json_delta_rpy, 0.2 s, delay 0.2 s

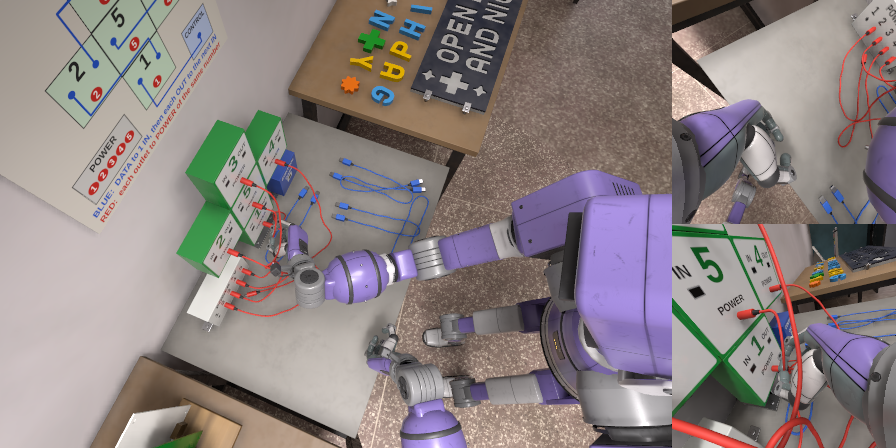R 626 -329 106, 70 -35 -62, -45 -89 0, 0, tips 18 38 106, 23 50 108, 7 45 63, -10 43 56. L 370 -70 91, -14 -80 -58, -56 -41 72, 12, tips 17 -28 107, 17 -66 108, 6 -44 74, -10 -40 66. Base. Camera 479 26 1094, -2 -36 -93, -100 8 -1

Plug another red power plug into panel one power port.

{"right": {"grip": 0.05, "thumb": {"thumb_x": -1.0, "thumb_y": -12.0, "thumb_z": 3.9}, "index": {"index_x": -3.0, "index_y": 15.3, "index_z": 3.1}, "middle": {"middle_x": 0.0, "middle_y": -0.7, "middle_z": 6.3}, "ring": {"ring_x": 0.0, "ring_y": -0.9, "ring_z": 6.7}}}
